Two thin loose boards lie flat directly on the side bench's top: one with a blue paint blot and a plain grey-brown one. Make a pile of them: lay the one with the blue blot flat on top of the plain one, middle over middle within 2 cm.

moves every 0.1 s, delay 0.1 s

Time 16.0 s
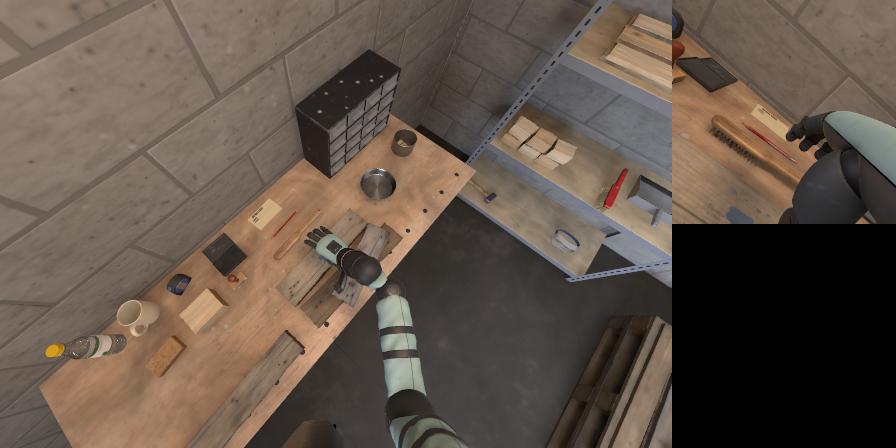C569 R489703303485596522426474562096t515476617i527617618m505618619r483617615l459608599e535649202

R513486470510500505500
R510491478507500503500
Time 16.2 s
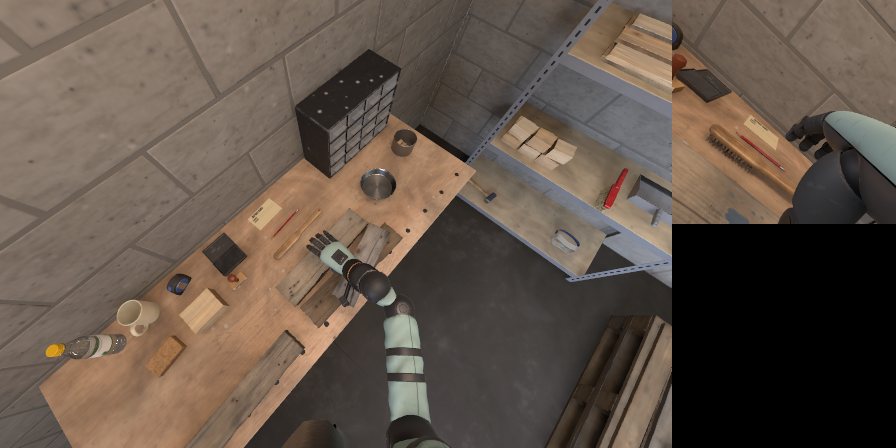C569 R492700297481594529427467559096t515476617i527617618m505618619r483617615l459608599e534648192

R504497490
R500500499501500501500
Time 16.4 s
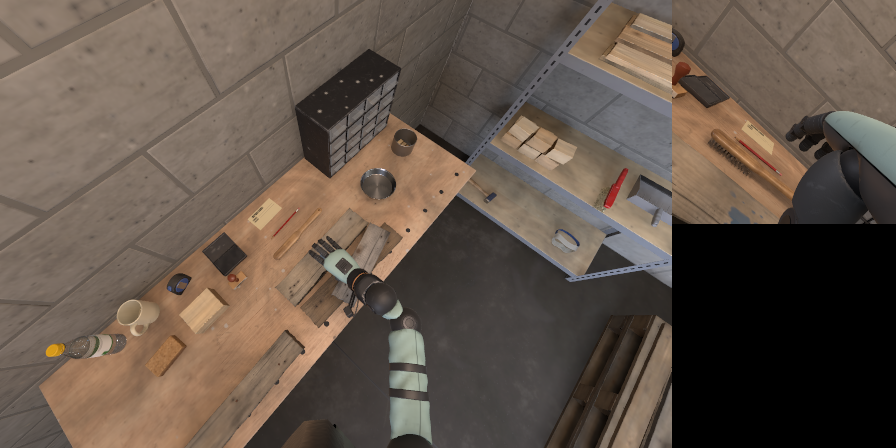C569 R493699294480593532427464559096t515476617i527617618m505618619r483617615l459608599e533648189

R500501500
hold
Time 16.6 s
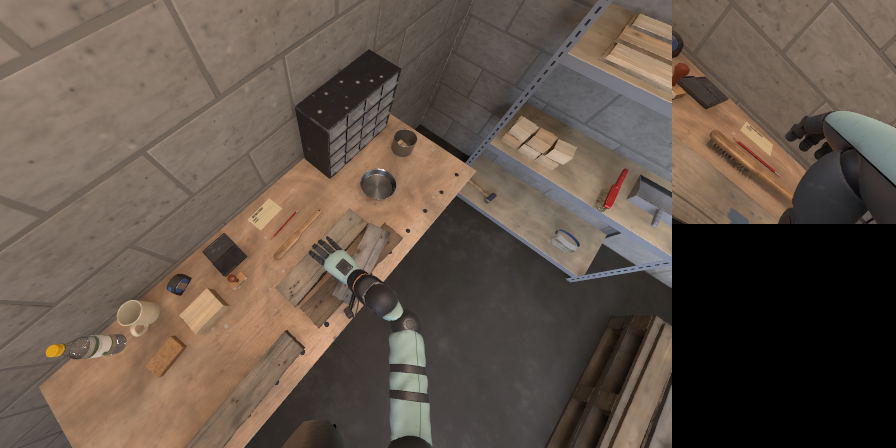C569 R493699294480592532427464558096t515476617i527617618m505618619r483617615l459608599e533648189

hold
hold
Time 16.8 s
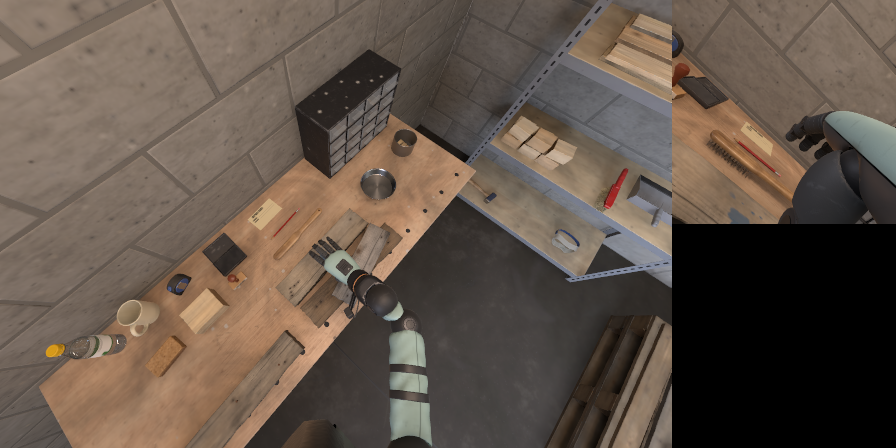C569 R493699294480592532427464558096t515476617i527617618m505618619r483617615l459608599e533648189

hold
hold
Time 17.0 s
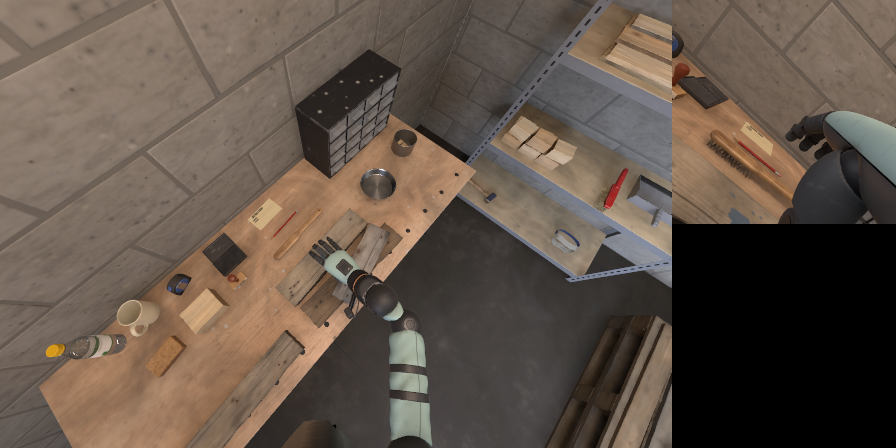C569 R493699294480592532427464558096t515476617i527617618m505618619r483617615l459608599e533648189

hold
hold
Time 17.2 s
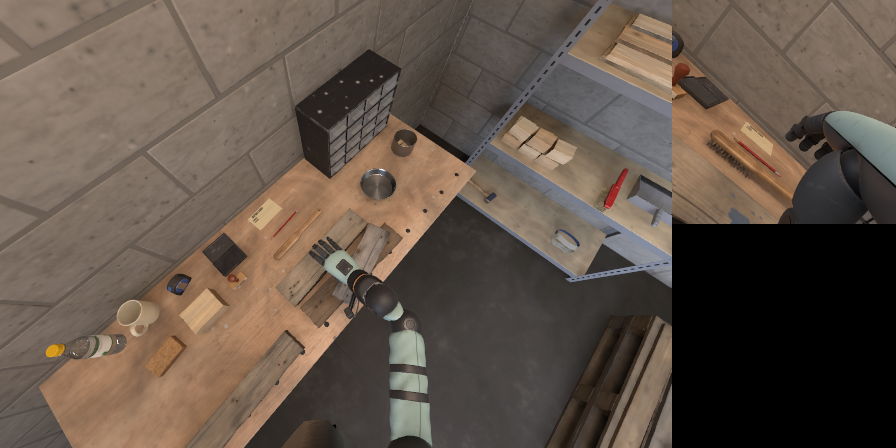C569 R493699294480592532427464558096t515476617i527617618m505618619r483617615l459608599e533648189

hold
hold
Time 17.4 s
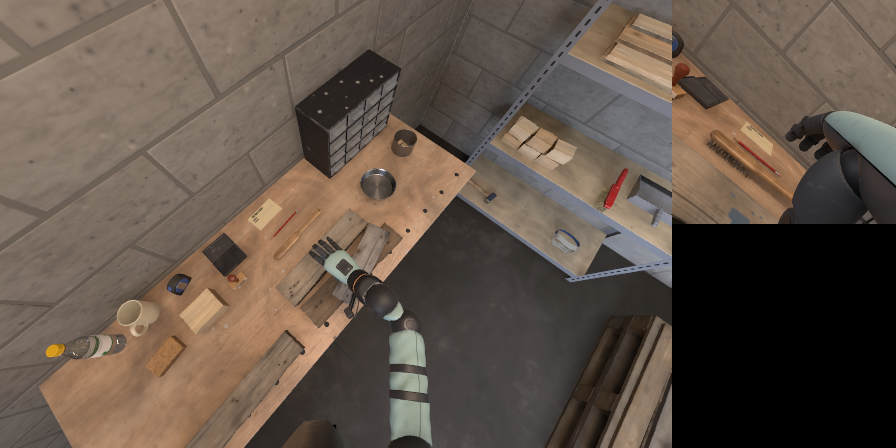C569 R493699294480592532427464558096t515476617i527617618m505618619r483617615l459608599e533648189

done
